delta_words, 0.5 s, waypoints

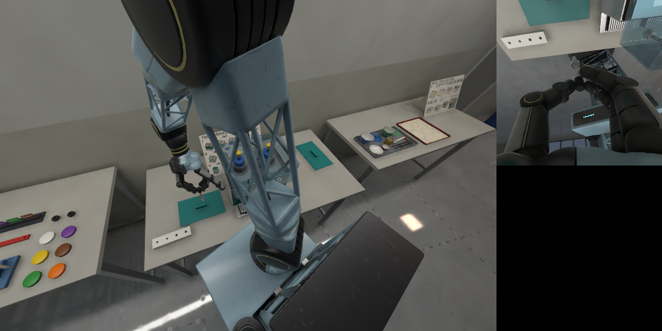R -209 608 370, 18 94 -28, 97 -12 21, 12, tips 0 -18 175, 30 8 174, 0 18 178, -30 99 175. Base. Camera 993, 0 78 63, 100 0 0

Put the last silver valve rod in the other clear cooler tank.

R right 111 up 88 away 50 cw 4 tipright 1 close 12t500508497i500499500m500485495r500499501
